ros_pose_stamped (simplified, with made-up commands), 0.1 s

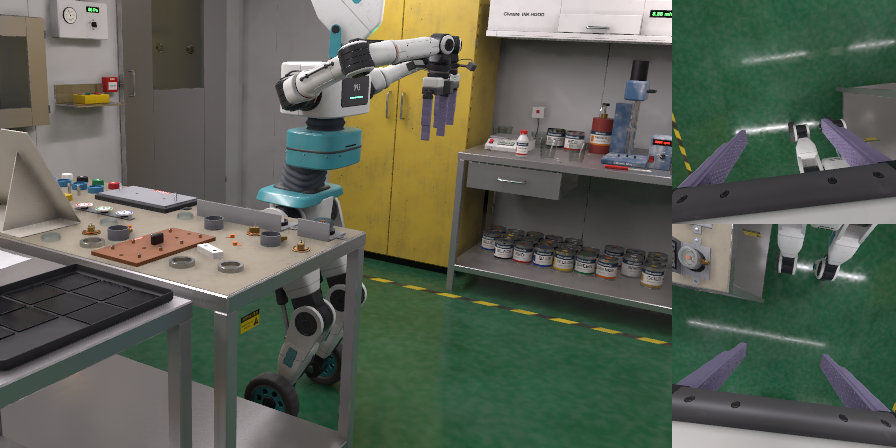R 456 -102 270, 0 0 -100, 0 100 0, 128. L 383 219 272, 0 0 -100, 0 -100 0, 128. Base. Camera 1108 -2044 512, -43 87 -25, 89 45 5
right_pose: {position: {x: 0.4561, y: -0.1021, z: 0.2698}, orientation: {x: 0.000, y: -1.000, z: 0.000, w: 0.001}}
right_gripper: {position: 0.1280}
left_pose: {position: {x: 0.3825, y: 0.2192, z: 0.2717}, orientation: {x: 1.000, y: 0.000, z: -0.001, w: 0.000}}
left_gripper: {position: 0.1280}
base: {forward: 0.0000, left: 0.0000, turn_left: 0.000}

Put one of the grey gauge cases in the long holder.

right_pose: {position: {x: 0.4557, y: -0.1019, z: 0.2702}, orientation: {x: 0.000, y: -1.000, z: 0.000, w: 0.000}}
left_pose: {position: {x: 0.3820, y: 0.2195, z: 0.2719}, orientation: {x: 1.000, y: 0.000, z: 0.000, w: 0.000}}
base: {forward: -0.0561, left: -0.0003, turn_left: -0.017}
